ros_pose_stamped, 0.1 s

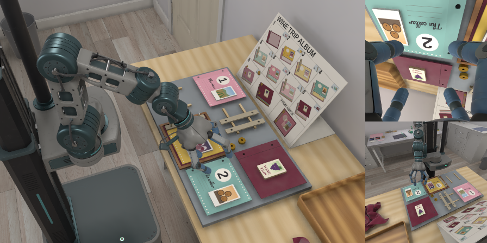R 402 -333 128, 47 -25 -85, 66 74 15, 93, tips 0 -56 157, 56 0 157, 0 56 157, -56 0 157. Base. Camera 59 -1006 1111, 23 63 -74, 94 -35 0
pose: {position: {x: 0.4022, y: -0.3332, z: 0.1277}, orientation: {x: 0.360, y: 0.891, z: -0.029, w: 0.275}}
gripper: {position: 0.0926}
thumb: {thumb_x: 0.0000, thumb_y: -0.0560, thumb_z: 0.1573}
index: {index_x: 0.0556, index_y: 0.0000, index_z: 0.1570}
middle: {middle_x: 0.0000, middle_y: 0.0556, middle_z: 0.1573}
ring: {ring_x: -0.0556, ring_y: 0.0000, ring_z: 0.1571}
base: {forward: 0.0000, left: 0.0000, turn_left: 0.000}

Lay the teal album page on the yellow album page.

pose: {position: {x: 0.4017, y: -0.3807, z: 0.1261}, orientation: {x: 0.369, y: 0.905, z: -0.046, w: 0.206}}
gripper: {position: 0.0930}
thumb: {thumb_x: 0.0000, thumb_y: -0.0561, thumb_z: 0.1570}
middle: {middle_x: 0.0000, middle_y: 0.0557, middle_z: 0.1572}
